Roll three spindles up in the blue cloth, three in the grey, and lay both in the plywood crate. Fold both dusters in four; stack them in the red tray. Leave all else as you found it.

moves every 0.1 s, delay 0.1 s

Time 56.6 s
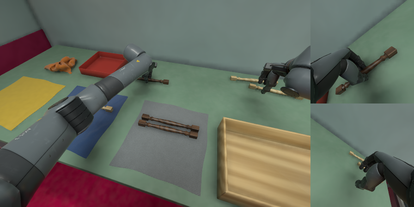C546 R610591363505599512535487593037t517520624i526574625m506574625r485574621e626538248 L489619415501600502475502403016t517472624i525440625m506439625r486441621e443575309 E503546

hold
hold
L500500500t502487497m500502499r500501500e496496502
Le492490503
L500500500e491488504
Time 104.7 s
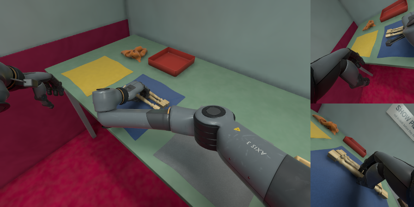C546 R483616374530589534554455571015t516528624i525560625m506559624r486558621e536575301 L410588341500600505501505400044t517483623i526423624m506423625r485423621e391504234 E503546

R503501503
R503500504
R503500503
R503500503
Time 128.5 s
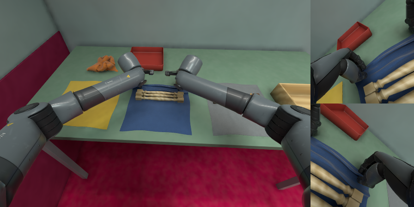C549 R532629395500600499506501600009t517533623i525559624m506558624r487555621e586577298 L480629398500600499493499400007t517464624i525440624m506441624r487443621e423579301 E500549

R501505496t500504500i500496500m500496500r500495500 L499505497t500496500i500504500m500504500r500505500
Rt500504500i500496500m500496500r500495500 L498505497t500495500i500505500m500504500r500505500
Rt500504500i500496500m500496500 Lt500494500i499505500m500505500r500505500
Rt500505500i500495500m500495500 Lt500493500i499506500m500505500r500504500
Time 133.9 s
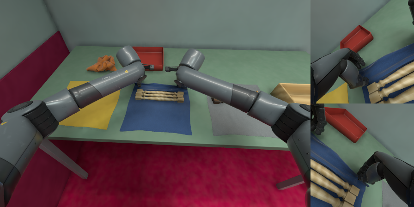C549 R532622391500600498506502600000t515539624i524549624m506550625r487548621e589575297 L480622397500600500493500400038t515481623i526426625m506427625r485427621e421577301 E500549

L501503503501500500500t501499500
L500504502t501499500i500501500
L499505501
L499506501i500501500
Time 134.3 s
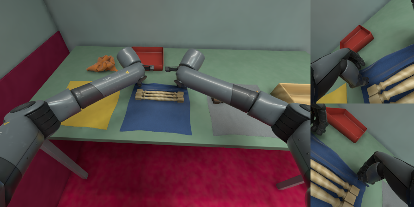C549 R532622391500600498506502600000t515539624i524549624m506550625r487548621e589575297 L481624398500600500493500400037t516480623i526427625m506427625r485427621e422578301 E500549

L500507500
L501507500
L501506500
L500505500
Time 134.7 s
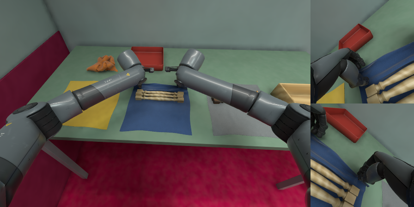C549 R532622391500600498506502600000t515539624i524549624m506550625r487548621e589575297 L481627398501600500493501400036t516480623i526427625m506427625r485427621e423579301 E500549

hold
hold
L500500499
hold
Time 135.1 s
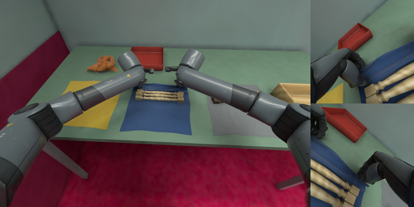C549 R532622391500600498506502600000t515539624i524549624m506550625r487548621e589575297 L481628398500600500493500400036t516480623i526427625m506427625r485427621e423579301 E500549

hold
hold
hold
L499500500
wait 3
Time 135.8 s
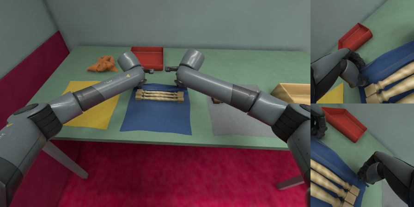C549 R532622391500600498506502600000t515539624i524549624m506550625r487548621e589575297 L480628398500600500493501400036t516480623i526427625m506427625r485427621e423579301 E500549

L500501500
L500504500
L500506500
L500506500
L500506499t501499500
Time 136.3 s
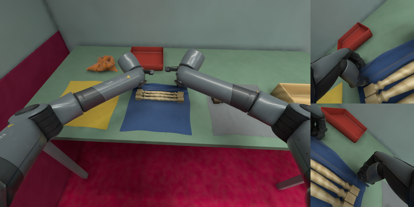C549 R532622391500600498506502600000t515539624i524549624m506550625r487548621e589575297 L480629398500600501493501400036t516480623i526427625m506428625r485427621e423580301 E500549

L500506499
hold
hold
L500505499
hold
Lt501499501
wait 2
L500505500t501499500
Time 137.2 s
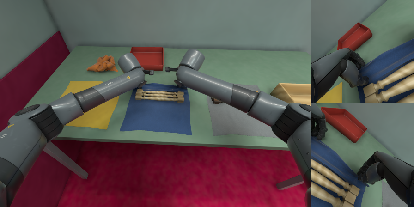C549 R532622391500600498506502600000t515540624i524549624m506550625r487548621e589575298 L480629399500600501493501400035t516479624i526427625m506427625r485427621e423580301 E500549

hold
hold
L500505500498500500500
L500504500
hold
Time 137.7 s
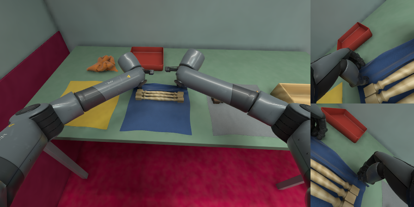C549 R532622391500600498506502600000t515540624i524549624m506550625r487548621e589575298 L480629399500600500493500400035t517479624i526427625m506428624r485427621e424580301 E500549

Lt500501500
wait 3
L499504499t500494500i500505500m500504501r501506500
L499504498
Lt500494500i499506500m500505500r501506500
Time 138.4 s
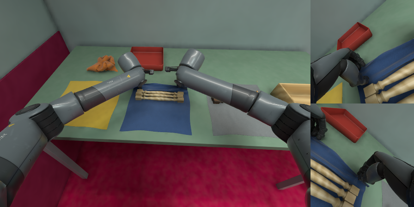C549 R532622391500600498506502600000t515540624i524549624m506550625r487548621e589575297 L480629399500600500493500400030t517477624i526430625m506430624r485430621e424580301 E500549

L499505497t500495500i499505500m500505500r501506500
L499505497t500495500i499506500m500505500r501506500
R499501501 L499504498t500495500i499506500r501506499
L499504498t500494500i499506500m500504501r501506499
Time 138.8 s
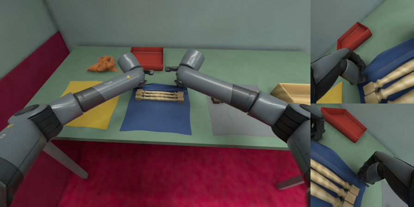C549 R532622391500600498506502600000t515540624i524549624m506550625r487548621e589575298 L480629398500600500493500400018t517471624i525437625m506436624r486438621e423580301 E500549

L499504497t500494499i499506499m500504500r501506500
Lt500493499i499506499m500505500
L499504498t500493499i499506500m500505500r500505500
L499504498m500504500r501506500
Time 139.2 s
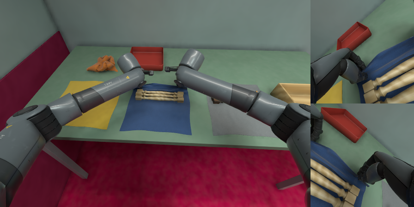C549 R532622391500600498506502600000t515540624i524549624m506550625r487548621e589575298 L480629397501600499493499400007t517467624i524444624m506442624r487445621e422580300 E500549

L499504498t500494500i499505500m500504500
L499504497t500495500i499507499m500505500r500505500
L499504496t500495500
L499505496m500505500
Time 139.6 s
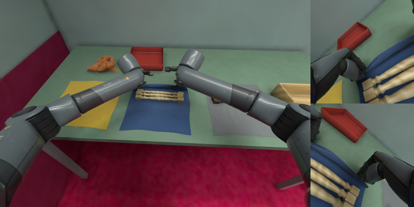C549 R531622391500600498506502600000t515540624i524549624m506550625r487548621e589575297 L480629396501600500493500400000t517462624i524447626m506447625r487451621e421580300 E500549

L499505497t500498499i500503499m500505500
R501500500 L499505497t500493498i499506498m500502499
Lt501488496i499509497m500502498
Lt501485495i499510496m500502498
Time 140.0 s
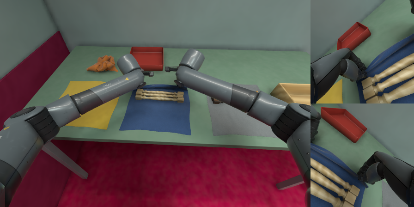C549 R532622391500600498506502600000t515540624i524549624m506550625r487548621e589575297 L480629395500600500493500400000t517463624i524447626m506449625r487452621e421581299 E500549

L499504499
Lt501486496
hold
hold
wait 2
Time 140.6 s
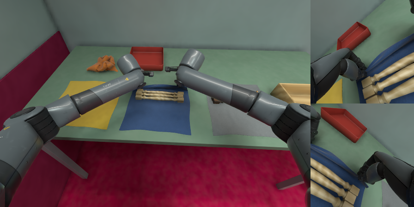C549 R532622391500600498506502600000t515540624i524549624m506550625r487548621e589575297 L480629395500600500493500400000t517461624i524447626m506448625r487452621e421581299 E500549

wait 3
L499500500
L499499500
L499496499
L500492498
L500490497
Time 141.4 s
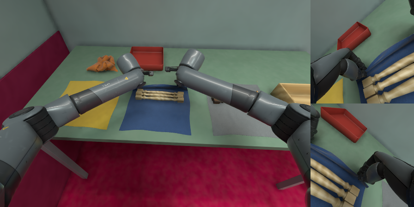C549 R532622391500600498506502600000t515540624i524549624m506550625r487548621e589575297 L480628394500600499493499400000t516461624i524447626m506448625r487452621e420580299 E500549

L500490497
L500491497
L500492497
hold
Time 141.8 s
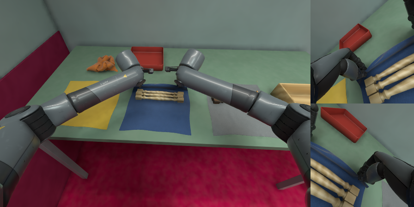C549 R532622391500600498506502600000t515540624i524549624m506550625r487548621e589575297 L480624393501600499493499400000t516461624i524447626m506448625r487452621e419580299 E500549

L500498499
hold
hold
hold
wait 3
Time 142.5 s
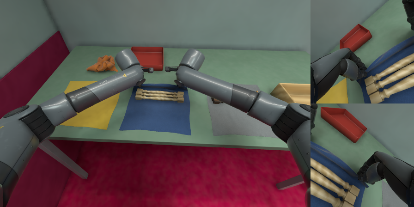C549 R532622391500600498506502600000t515540624i524549624m506550625r487548621e589575297 L480623392500600499493499400000t516461624i524447626m506448625r487452621e418579299 E500549

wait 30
R500500499501501500500 L500500499501500500500
R500499497503501500500 L500499498503500500500
R500498494506500499500 L500497497505500500500
R500498492508501499500 L500496496507500500500
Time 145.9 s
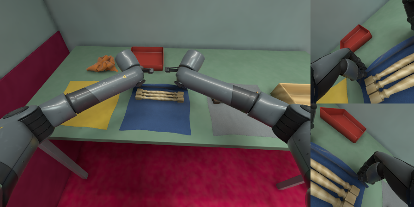C549 R532622390500600500507500600000t515539624i524549624m506550625r487548621e590576296 L480623392500600501493501400000t516461624i524447626m506448625r487452621e418580298 E500549

R499498490509501500500 L500496494509501500500
R499498489511501500500 L500497493511501500500
R499498489512501499500 L500497492511501499500
R500499488511500499500 L500497492511500499500
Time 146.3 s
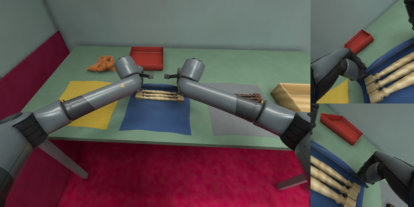C549 R531621387501599514508486599000t515539624i524549624m506550625r487548621e595579292 L480622390501599514492514401000t516461624i524447626m506448625r487452621e413583295 E500549

R500499487511500499500 L499498491512500499500
R500500488512500499500 L499499490512500499500
R500501488511500499500 L499500490511500499500
R500502487511500499500e507506488 L500501490511500499500e491509487
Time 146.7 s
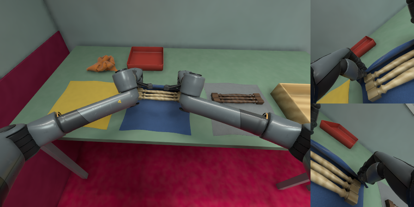C549 R531620382503595532508468594000t515539624i524549624m506550625r487548621e599583286 L480621387502595531492532405000t516461624i524447626m506448625r487452621e408587288 E500549

R500502488511500499500 L499502489510500499500
R500503488510500499500 L499502489510500499500
R500503489509500500500 L499502490509500499500
R500502491508500500500 L500502491508500499500
